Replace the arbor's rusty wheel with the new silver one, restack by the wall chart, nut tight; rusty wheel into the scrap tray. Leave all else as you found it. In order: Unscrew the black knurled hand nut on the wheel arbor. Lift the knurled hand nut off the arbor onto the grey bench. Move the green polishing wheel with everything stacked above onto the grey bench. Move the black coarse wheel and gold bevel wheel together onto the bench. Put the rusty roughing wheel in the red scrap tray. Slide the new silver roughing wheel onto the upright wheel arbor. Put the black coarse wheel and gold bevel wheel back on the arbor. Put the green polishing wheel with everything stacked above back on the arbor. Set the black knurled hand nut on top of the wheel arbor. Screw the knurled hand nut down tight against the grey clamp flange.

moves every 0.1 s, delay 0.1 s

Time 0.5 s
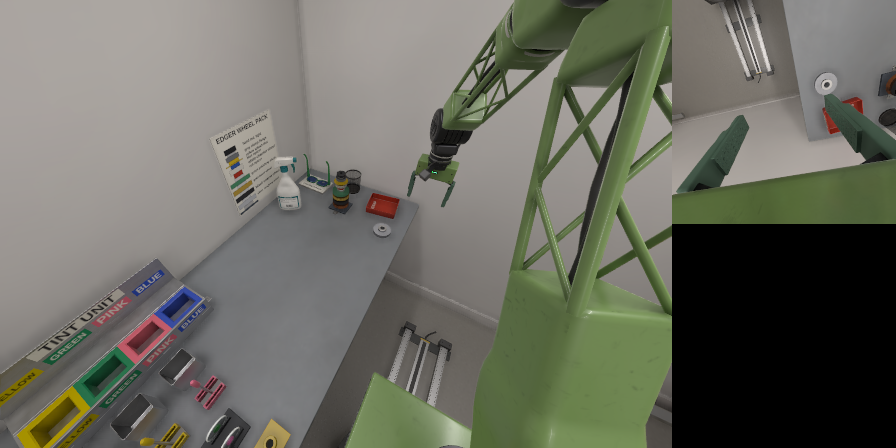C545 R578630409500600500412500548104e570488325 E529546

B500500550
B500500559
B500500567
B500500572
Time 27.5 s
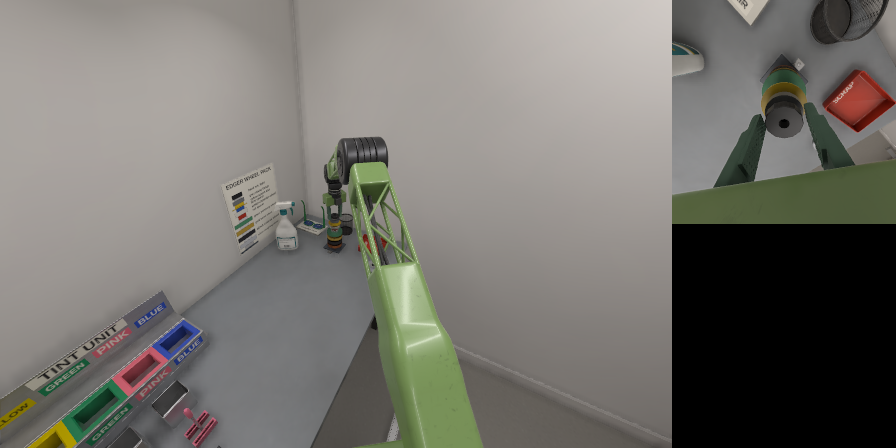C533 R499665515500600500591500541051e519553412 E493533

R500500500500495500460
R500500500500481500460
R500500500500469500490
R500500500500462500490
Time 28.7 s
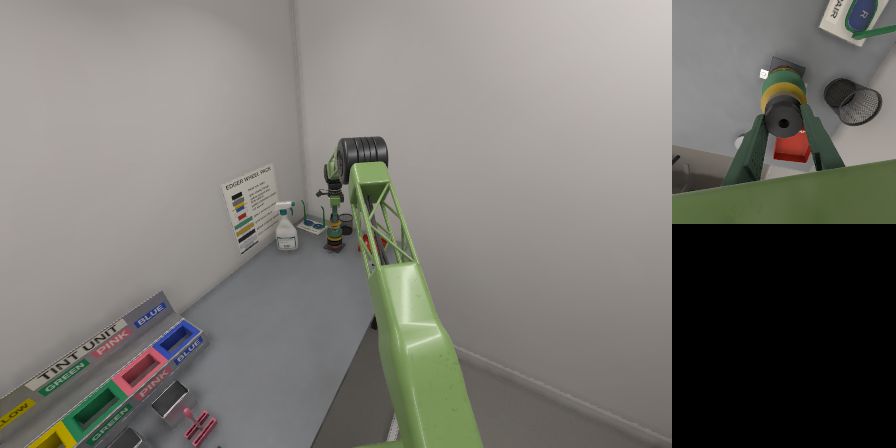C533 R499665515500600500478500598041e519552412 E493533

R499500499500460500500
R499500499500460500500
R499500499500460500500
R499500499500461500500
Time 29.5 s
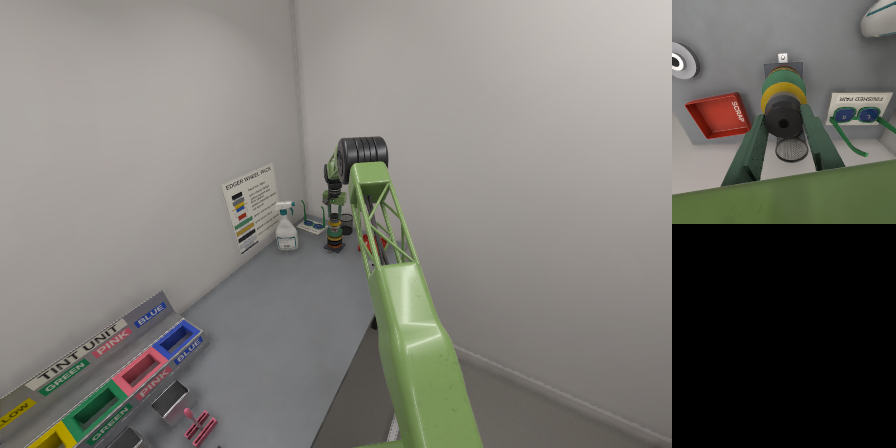C533 R499665515500600500401500513041e519552412 E493533

R500500498499460500500
R500500498499461500500
R500500498499461500500
R500500498499460500500
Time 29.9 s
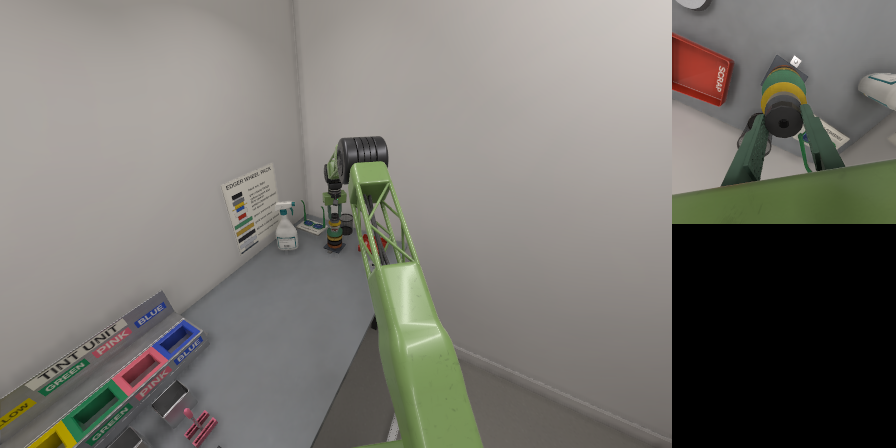C533 R499665515500600500411500454041e519552412 E493533

R500500498499460500500
R500500498500460500500
R500500498500460500500
R501500499499461500500
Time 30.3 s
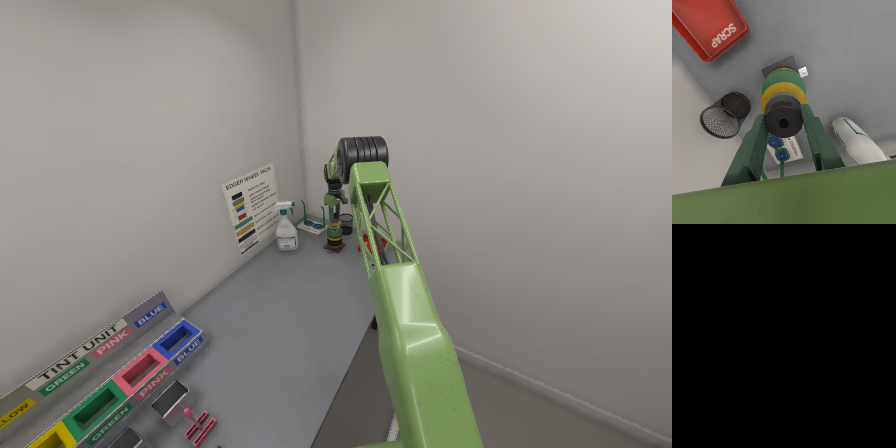C533 R499665515500600501447500415041e519552412 E493533

R501500499499461500500
R501500499500460500500
R500500499500460499500
R500500499500460499500
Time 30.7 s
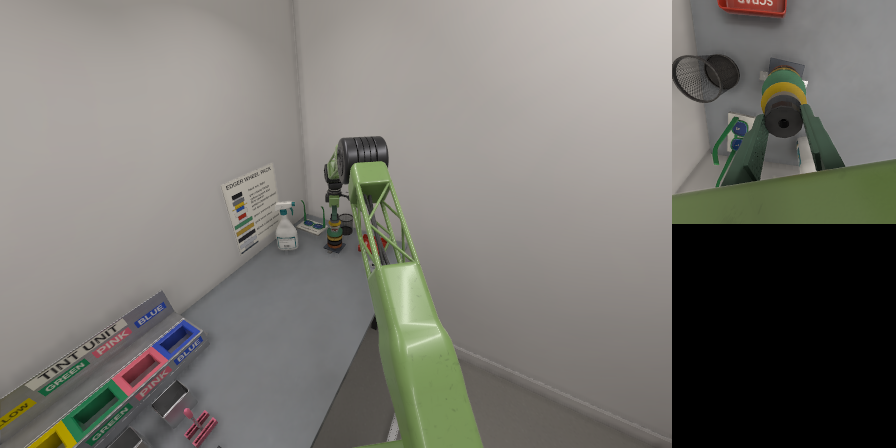C533 R499665515500600500512500401041e519552412 E493533

R501500499500460500500
R501500499500461500500
R501500499500461499500
R500500500500460499500
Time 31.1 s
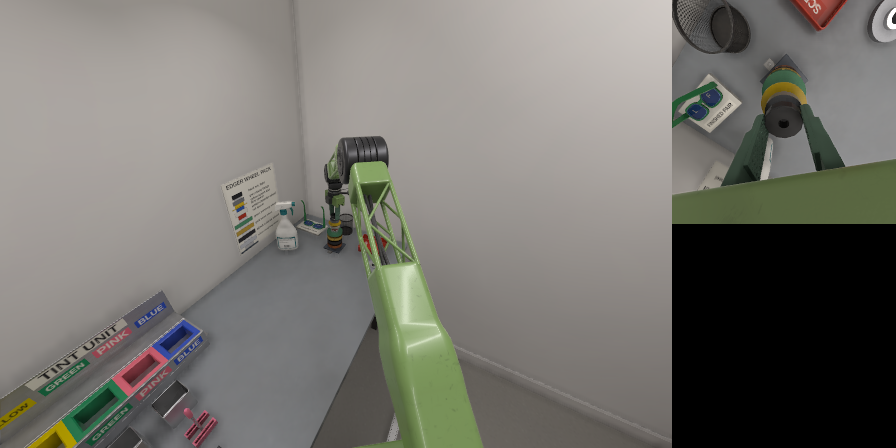C533 R499665515500600500567500425041e519552412 E493533

R500500500500460500500
R501500500500460500500
R501500500500461500500
R500500500500466500500
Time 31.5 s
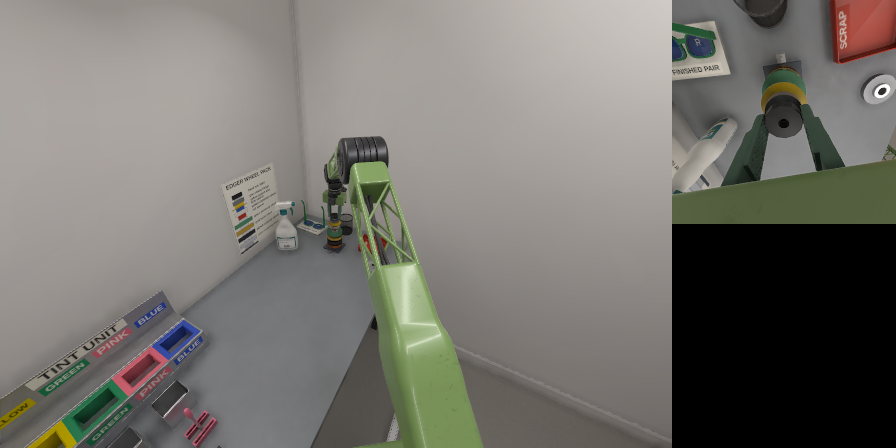C533 R499665515500600500597500477041e519552412 E493533

R500500500500481500500
R500500500500494500500
hold
hold
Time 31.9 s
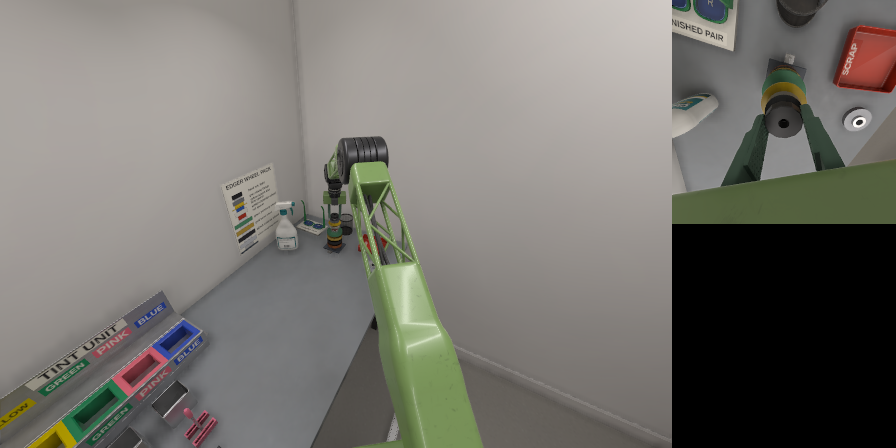C533 R499665515500600500600500502041e519552412 E493533

R500500500500511500510
R500500500500524500500
R500500500500532500500
R500500500500537500500
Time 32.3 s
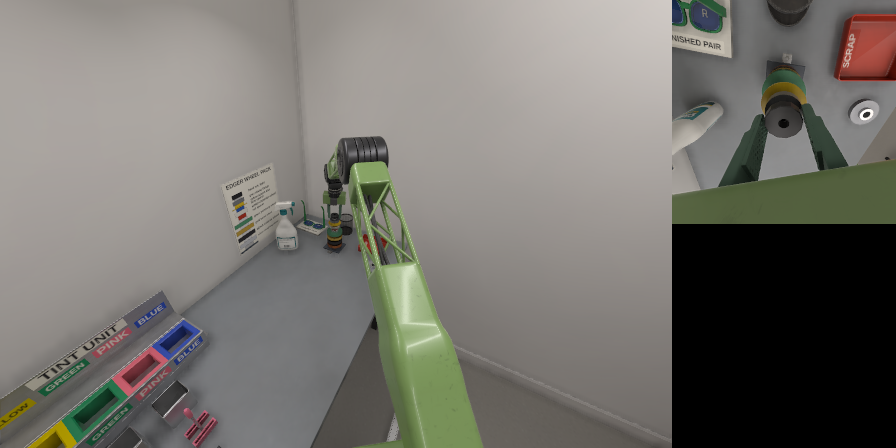C533 R499665515500600500598500478052e519552412 E493533

R500500500500540500500
R500500500500541499500
R500500500500541499500
R500500500500540500500
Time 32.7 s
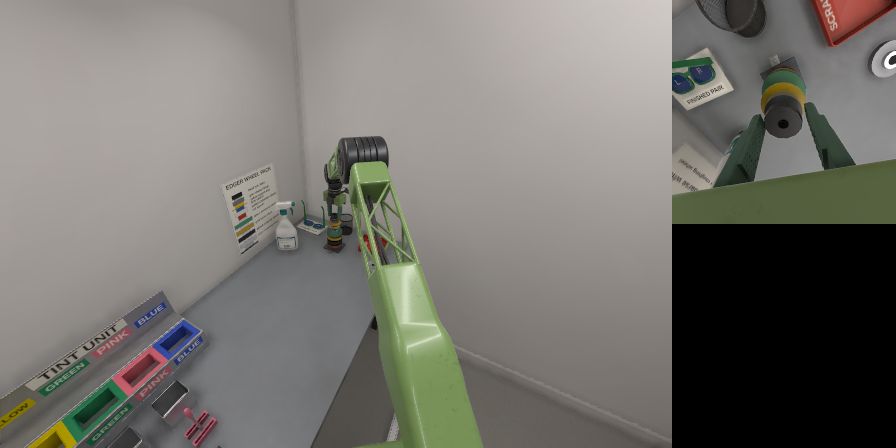C533 R499665515500600500567500426052e519552412 E493533

R500500500500540500500
R500500500500540500500
R499500500500540500500
R500500500500541500500
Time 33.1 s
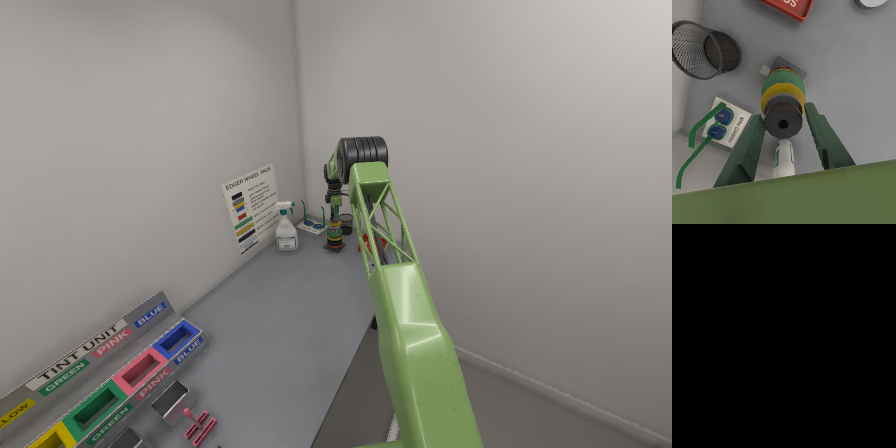C533 R499665515500600500512500401052e519552412 E493533

R500500500500541500500
R500500500500540500500
R500500500500540500500
R500500500500540500500
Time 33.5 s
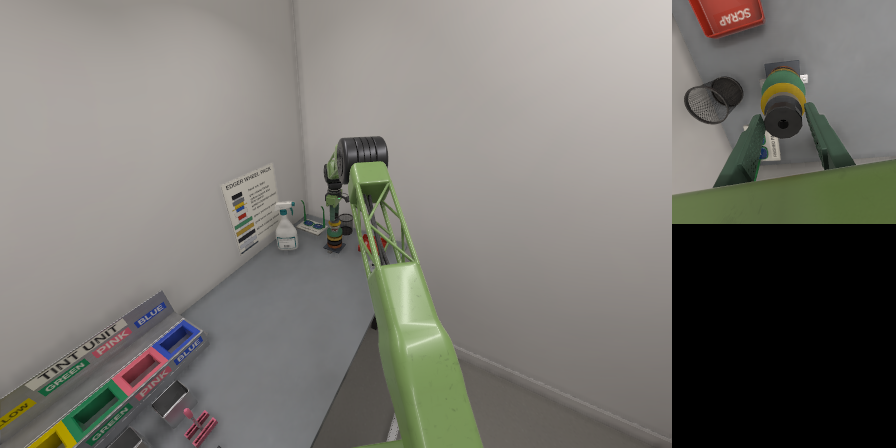C533 R499665515500600500452500412052e519552412 E493533

R500500500500540500500
R500500500500540500500
R500500500500541500500
R500500500500541500500
